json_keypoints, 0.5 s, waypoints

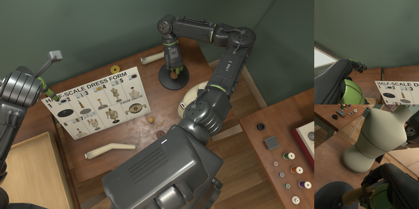R 275 -431 166, 0 1 -100, -83 56 0, 17, tips 15 30 124, 23 63 125, 6 61 125, -10 43 56, -22 42 51. L 491 8 491, 0 0 -100, -100 0 0, 96, tips 15 12 123, 23 -106 124, 6 -106 125, -10 -40 66, -21 -39 59. Base. Camera 69 -40 1109, 17 -19 -97, -79 -61 -1
{"right": {"points": [275.3, -431.4, 285.6, 290.7, -441.0, 165.6, 260.2, -420.5, 165.6], "thumb": [15.1, 30.2, 124.2], "index": [23.3, 62.9, 125.2], "middle": [5.9, 61.0, 124.6], "ring": [-9.8, 42.8, 55.9], "little": [-21.8, 41.8, 51.1]}, "left": {"points": [491.6, 7.4, 611.0, 433.2, 7.6, 491.1, 549.2, 7.6, 490.8], "thumb": [15.1, 12.3, 123.0], "index": [23.2, -105.5, 124.3], "middle": [5.9, -106.2, 125.3], "ring": [-10.2, -39.8, 65.9], "little": [-21.3, -39.3, 59.4]}, "base": [0.0, 0.0, 0.000]}

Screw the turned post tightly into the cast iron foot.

{"right": {"points": [281.5, -429.2, 286.8, 291.3, -432.7, 166.7, 271.1, -423.9, 166.9], "thumb": [16.8, 42.9, 120.4], "index": [22.1, 55.1, 122.8], "middle": [5.8, 56.7, 122.8], "ring": [-9.9, 43.0, 55.6], "little": [-21.2, 41.0, 51.8]}, "left": {"points": [491.5, 7.4, 611.1, 433.1, 7.7, 491.3, 549.1, 7.6, 490.9], "thumb": [15.1, 12.0, 123.1], "index": [23.1, -105.7, 124.2], "middle": [6.0, -106.2, 125.3], "ring": [-10.3, -40.5, 66.4], "little": [-20.7, -38.9, 59.6]}, "base": [-0.1, 0.1, 0.000]}
